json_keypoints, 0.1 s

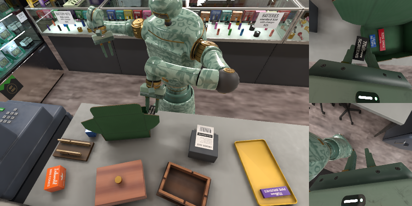R 399 -234 1050, 15 31 -94, 91 -42 0, 26. L 510 193 970, 36 16 -92, 38 -92 -1, 35. Base. Camera 839 537 1601, -45 -44 -78, -64 76 -6
{"right": {"points": [381.3, -271.3, 1163.0, 378.0, -224.9, 1050.0, 419.8, -244.1, 1050.3]}, "left": {"points": [467.3, 173.9, 1080.7, 520.7, 167.8, 970.0, 499.7, 218.6, 970.7]}, "base": [0.0, 0.0, 0.000]}

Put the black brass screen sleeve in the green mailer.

{"right": {"points": [381.6, -271.2, 1162.8, 378.2, -224.6, 1049.9, 420.0, -243.7, 1050.1]}, "left": {"points": [508.6, 132.9, 1076.0, 561.9, 133.6, 965.4, 536.5, 179.6, 965.9]}, "base": [0.0, -0.1, 0.000]}
